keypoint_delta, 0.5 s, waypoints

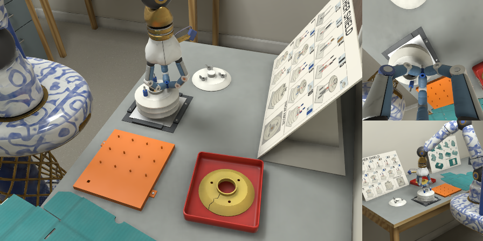R -66 527 682, 1 100 -1, 14 -1 -99, 8, tips 0 -12 132, 10 6 132, -10 6 132. Base. Camera 614, -4 69 72, 100 6 0

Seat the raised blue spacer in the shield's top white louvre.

R500508500501500492499500508t500502499i498499498m502498498 B500500500
